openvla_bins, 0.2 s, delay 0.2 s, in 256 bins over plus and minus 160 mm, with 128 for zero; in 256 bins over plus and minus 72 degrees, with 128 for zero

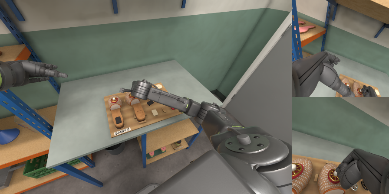R -79 -26 671, -33 49 81, 7 -84 54, 0, tips 18 37 67, 14 40 105, 5 36 63, -8 34 55, -19 32 50. L -268 -78 353, 62 -3 78, 74 35 -57, 81, tips 13 10 103, 18 -89 104, 3 -89 105, -11 -90 102, -24 -88 86. Camera 562, 0 -69 -73

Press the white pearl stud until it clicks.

128 131 131 128 128 128 0 128 128 128 128 128 128 128 128 128 128 128 128 128 128 128 128 128 128 128 128 128 255 128 128 128 128 128 128 128 128 128 128 128 128 128 128 128
